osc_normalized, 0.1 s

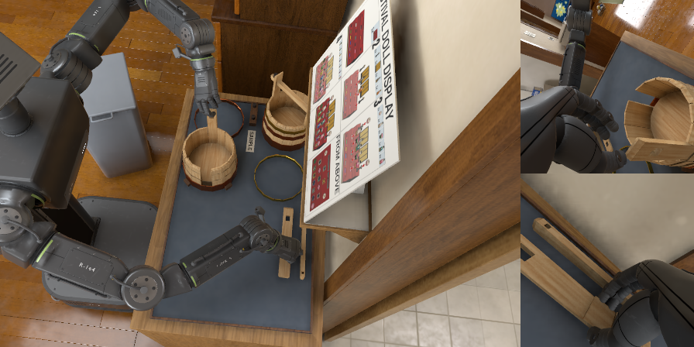R 691 -105 29, 0 2 -100, 100 -1 0, 26, tips 13 20 104, 20 59 105, 5 59 105, -8 34 52, -18 34 47. L 442 216 248, 34 -2 -94, 4 100 -1, 21, tips 13 -23 104, 21 -56 106, 6 -56 106, -9 -34 53, -19 -33 46. Base. Camera 571 -463 1183, 2 46 -89, 99 8 6

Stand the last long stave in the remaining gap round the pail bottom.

[-0.073, 0.028, 0.088, 0.120, -0.003, 0.002, 0.72, 0.000, 0.000, 0.000, 0.000, 0.000, 0.000, 0.000, 0.000, 0.000, 0.000, 0.000, 0.000, -0.001, 0.001, -0.008, 0.049, -0.100, 0.060, -0.077, 0.046, -0.005, 0.48, 0.000, 0.000, 0.000, -0.006, 0.002, 0.000, -0.006, 0.002, 0.000, 0.000, 0.000, 0.000, -0.001, 0.001, 0.010, 0.000, 0.000, 0.000]
